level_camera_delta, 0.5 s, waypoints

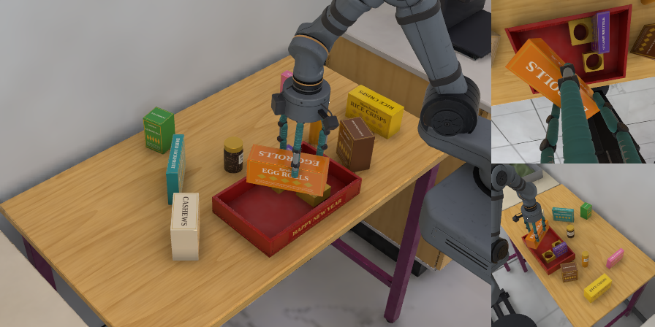R 139 1037 1205, -1 100 -1, 25 1 97, 81. Base. Camera 1216, 1 66 75, 100 -2 0

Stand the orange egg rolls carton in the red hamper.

R570510580500542499498 B500500500
